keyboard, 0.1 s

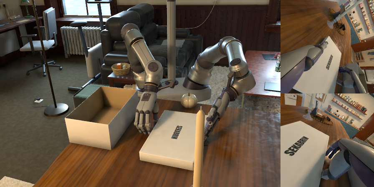R 12 633 960, 8 98 -17, -47 -11 -87, 51, tips 17 17 137, 26 85 138, 5 84 138, -15 85 134. L 186 560 957, -98 17 12, 1 -53 85, 33, tips 61 -114 82, 33 -159 106, 5 -170 112, -22 -160 107. Camera 658, -2 44 90, 100 6 0

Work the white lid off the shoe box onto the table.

R> a6 r1 w2 x1 L> d8 r1 s3 x7 ring 0 -1 -1
